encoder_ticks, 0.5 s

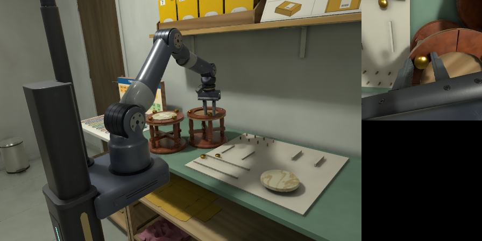R joints -10 52 60 0 68 169, 624 97 196, 0 0 -100, -35 94 0, 35. Torso joints 574. Base. Camera -372 -746 583, 65 70 -31, 72 -69 -7
1936,2645,2727,2046,2819,3973,35,574,0,0,2048

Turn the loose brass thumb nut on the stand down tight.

1936,2645,2727,2046,2819,3616,35,574,0,0,2048
